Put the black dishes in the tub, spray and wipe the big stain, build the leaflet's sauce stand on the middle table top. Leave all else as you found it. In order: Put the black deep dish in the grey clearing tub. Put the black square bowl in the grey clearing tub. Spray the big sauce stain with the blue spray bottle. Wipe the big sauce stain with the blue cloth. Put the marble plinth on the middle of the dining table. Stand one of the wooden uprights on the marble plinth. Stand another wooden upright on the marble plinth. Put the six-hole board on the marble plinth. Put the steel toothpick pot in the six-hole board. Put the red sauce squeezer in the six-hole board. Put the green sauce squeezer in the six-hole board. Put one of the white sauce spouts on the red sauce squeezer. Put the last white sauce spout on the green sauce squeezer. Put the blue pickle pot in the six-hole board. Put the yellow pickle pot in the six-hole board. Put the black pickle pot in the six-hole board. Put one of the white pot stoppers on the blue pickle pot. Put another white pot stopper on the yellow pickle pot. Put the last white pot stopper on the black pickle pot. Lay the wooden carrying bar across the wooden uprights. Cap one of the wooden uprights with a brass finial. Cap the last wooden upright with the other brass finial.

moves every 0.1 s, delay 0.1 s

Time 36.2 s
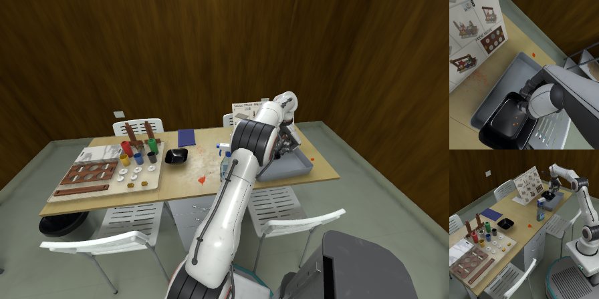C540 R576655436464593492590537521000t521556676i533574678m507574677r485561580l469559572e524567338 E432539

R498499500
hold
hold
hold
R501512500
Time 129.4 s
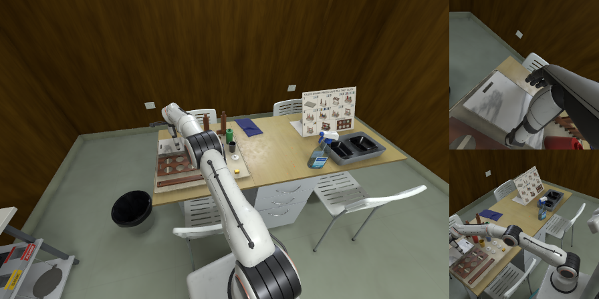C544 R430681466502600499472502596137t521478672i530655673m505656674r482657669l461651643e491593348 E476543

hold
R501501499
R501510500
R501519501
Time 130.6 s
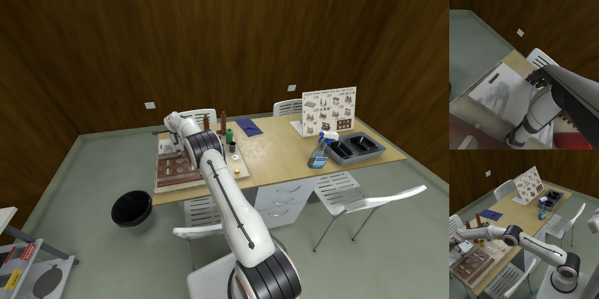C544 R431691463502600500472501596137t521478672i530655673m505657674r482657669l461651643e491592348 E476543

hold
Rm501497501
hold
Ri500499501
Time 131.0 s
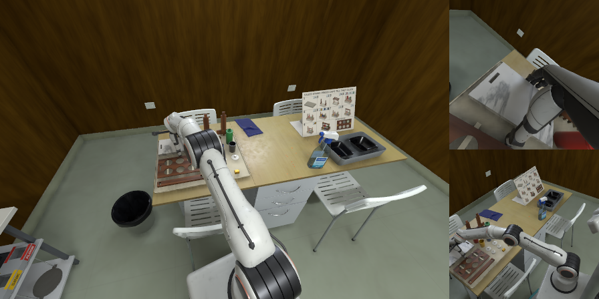C544 R431691463502600500472501596137t521478672i530656673m505657674r482657669l461651643e491591347 E476543

hold
Rm500496502
hold
hold
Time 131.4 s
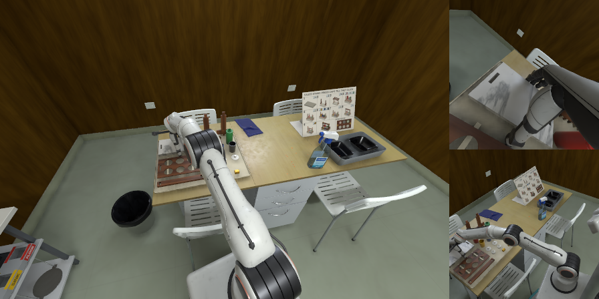C544 R431691463502600500472500596137t521478671i530656673m506657674r482657669l461651643e491591347 E476543

Ri500499500
Rm500496501
Rt500503502i500498501m500493503r500496502l500493504
Rt500505503i500499500r500494503l500492505
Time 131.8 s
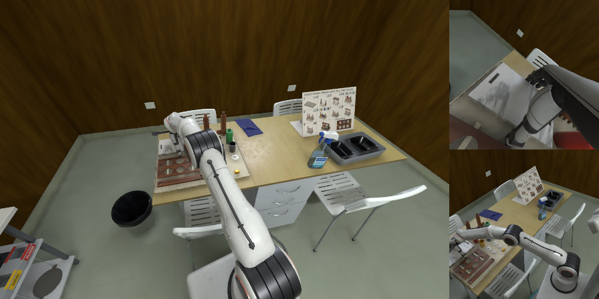C544 R431691463502600500472500596137t521478671i530655673m506656675r482657669l461651643e491591347 E476543

Rm500498500
Rt500505502r500495502l499496502
Rt500506502i500501500r500495501
Ri500501500r500501500
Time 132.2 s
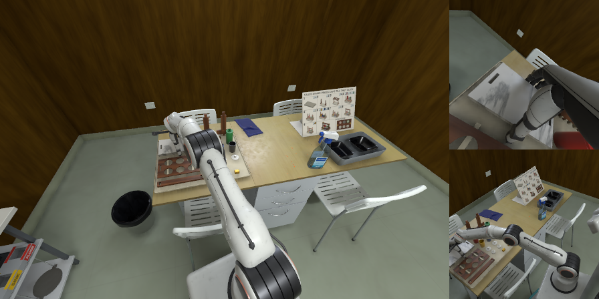C544 R431691463502600500472500596137t521483674i530654673m506656675r482651672l461642648e491591347 E476543

Rm500499500r500501500l500504498
Rl500505498
R501501498
Rl500499500
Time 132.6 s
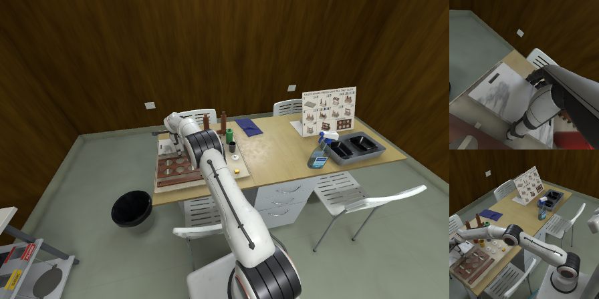C544 R431691463502600500472500596137t521487676i530655673m505657674r482651672l460643648e491591347 E476543

Rt500503501l500496502
Rt500507501l500495503
Rt500500501m500499500l500494503
Rt500502500l500496502
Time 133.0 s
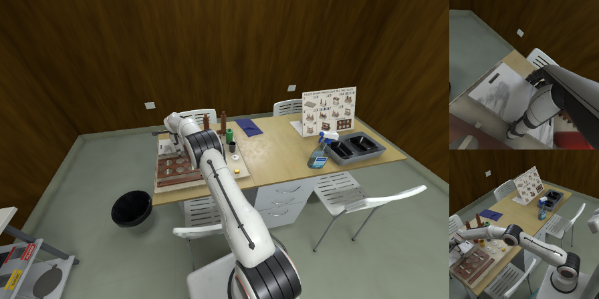C544 R431691463502600500472500596137t522490677i530655673m505657674r482651672l461638651e491591347 E476543

Rt500511502i500493502m500495501r500498501l499512494
Rt501538503i499481505m500489502r500495501
Rt502560501i499470507m500482503r500491502
Rt502563498i499468507m501479503
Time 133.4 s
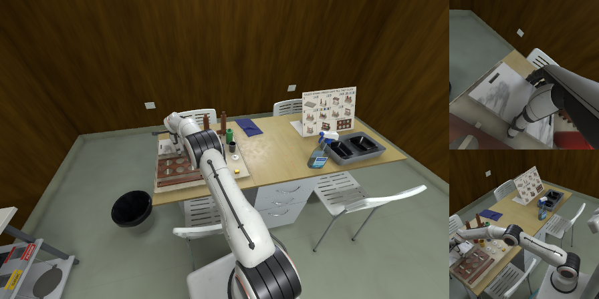C544 R431691463502600500472501596137t521493677i530654674m505658673r482651672l460645647e491591347 E476543

Ri499467507r501490502
Ri500464507r501488503
hold
hold
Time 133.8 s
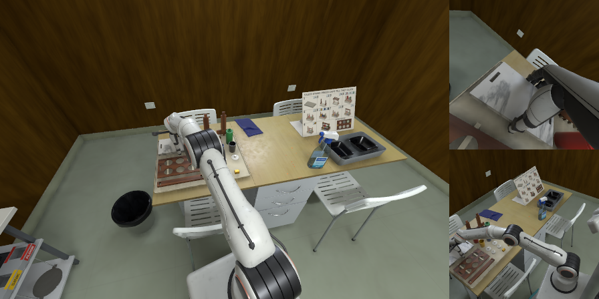C544 R431691463502600501471500596136t522499679i529656673m505656674r482653672l460648645e491591347 E476543

hold
R501497497
R501493497
R501488497
R501482497
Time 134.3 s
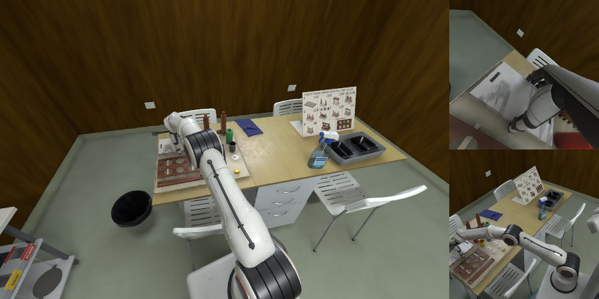C544 R431691463502600500472501596135t522500679i530657673m506656674r482653672l460648645e491591347 E476543

R501478498t502559496i499465507m500482502r500489503
R501475500
R500479502i499466507r500491502
R499481502
